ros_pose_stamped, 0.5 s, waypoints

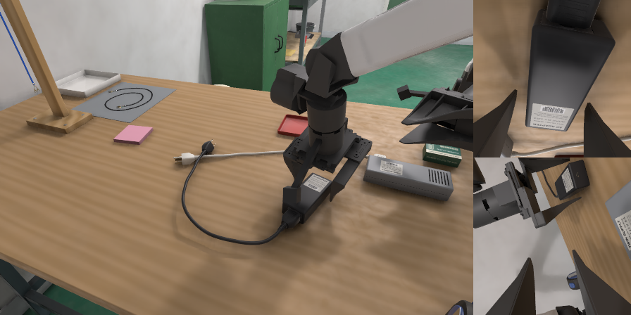R 238 19 123, 56 77 -29, -20 -22 -96, 42. L 376 115 22, -10 -31 -95, 94 -35 2, 72. Camera 353 539 396, 32 -74 -59, -93 -37 -4
right_pose: {position: {x: 0.2377, y: 0.0195, z: 0.1226}, orientation: {x: -0.760, y: 0.263, z: -0.174, w: 0.568}}
right_gripper: {position: 0.0425}
left_pose: {position: {x: 0.3763, y: 0.1151, z: 0.0222}, orientation: {x: 0.812, y: 0.560, z: -0.130, w: 0.103}}
left_gripper: {position: 0.0719}

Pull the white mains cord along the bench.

right_pose: {position: {x: 0.2378, y: 0.0195, z: 0.1226}, orientation: {x: -0.759, y: 0.263, z: -0.175, w: 0.569}}
left_pose: {position: {x: 0.3816, y: 0.1224, z: 0.0832}, orientation: {x: 0.796, y: 0.583, z: -0.121, w: 0.109}}
